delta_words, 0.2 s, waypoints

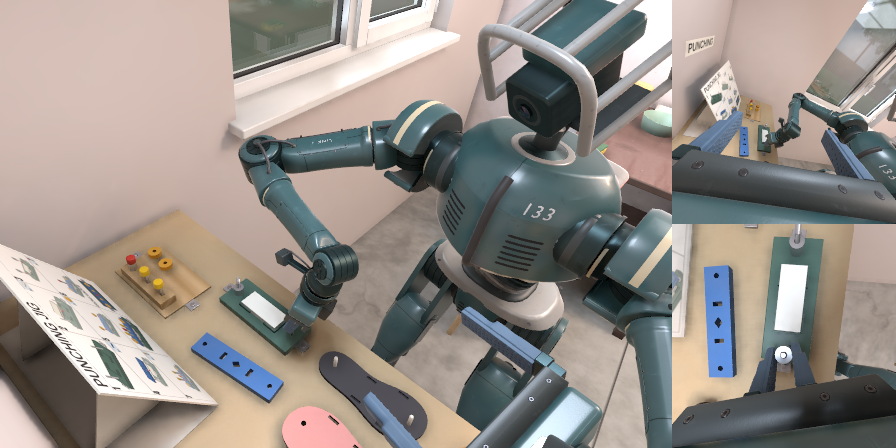R -19 722 523, -32 94 12, 35 0 94, 21. L 114 338 208, -57 18 80, 76 -27 60, 110. Base. Camera 782, 6 66 75, 100 -9 0

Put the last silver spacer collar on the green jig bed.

R down 24 ccw 1 close 21 B500500500
